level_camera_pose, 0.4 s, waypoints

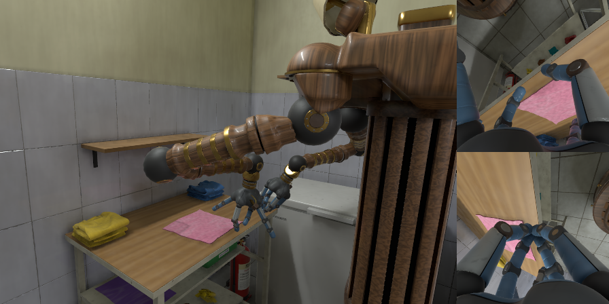R 191 507 1272, -51 85 11, 2 14 -99, 7, tips 0 -13 179, 9 0 180, 0 13 182, -9 0 179. L 69 510 1087, -14 99 8, -53 0 -85, 50, tips 0 34 179, 146 0 158, 0 -35 179, -146 0 157. Base. Camera 592, 0 17 98, 100 -3 0
R548627568449585511502514401007t500500500i500500500m500500500r500500500 L517628522486599508447500415050t500500500i500500500m500500500r500500500 B500500500

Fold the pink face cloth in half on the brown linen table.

R546627568450586511502514401000t500504498i495499497m501491495r506500497 L516628522487599508447500415050i501500500 B499500500
